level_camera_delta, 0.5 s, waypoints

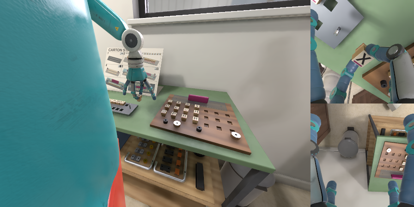R 377 -120 4, -1 100 0, -50 0 87, 126, tips 0 -73 123, 72 0 123, 0 72 123, -72 0 123. L -76 205 428, 0 100 0, 33 0 94, 18, tips 0 16 123, 75 0 122, 0 -16 123, -75 0 122. Base. Head 60 30. Camera 290, 0 50 87, 100 0 0

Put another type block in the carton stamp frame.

L428529531500499500485t500483490i500500500m500525484r500500500 B500500500
